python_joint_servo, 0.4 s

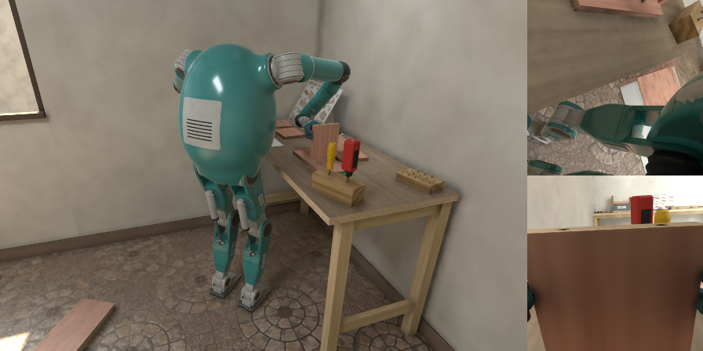R joints 88 40 -126 103 120 -115 -62, 192 -344 914, -67 -74 0, -74 67 1, 116, tips 0 -67 146, 12 66 147, -12 66 147. L joints 48 58 -66 126 -77 45 -92, 231 13 877, -31 -76 -57, -70 -22 67, 126, tips 0 75 145, 12 -74 147, -12 -73 147. Torso joints 484. Base. Camera -1131 -784 1325, 80 45 -41, 49 -87 1
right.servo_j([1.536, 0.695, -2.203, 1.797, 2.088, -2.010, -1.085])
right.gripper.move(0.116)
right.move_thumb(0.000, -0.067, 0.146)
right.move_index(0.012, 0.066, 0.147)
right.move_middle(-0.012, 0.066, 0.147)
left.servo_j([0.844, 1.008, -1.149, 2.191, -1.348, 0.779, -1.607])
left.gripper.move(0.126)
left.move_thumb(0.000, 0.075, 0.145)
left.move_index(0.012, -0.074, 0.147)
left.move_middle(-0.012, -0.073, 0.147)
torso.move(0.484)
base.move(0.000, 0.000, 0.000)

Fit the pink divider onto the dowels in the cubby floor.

right.servo_j([1.532, 0.635, -2.258, 1.751, 2.090, -1.969, -1.114])
right.gripper.move(0.101)
right.move_thumb(0.000, -0.040, 0.149)
right.move_index(0.012, 0.043, 0.150)
right.move_middle(-0.012, 0.043, 0.150)
left.servo_j([0.843, 1.007, -1.150, 2.189, -1.347, 0.779, -1.609])
left.move_thumb(0.000, 0.075, 0.146)
left.move_index(0.012, -0.073, 0.147)
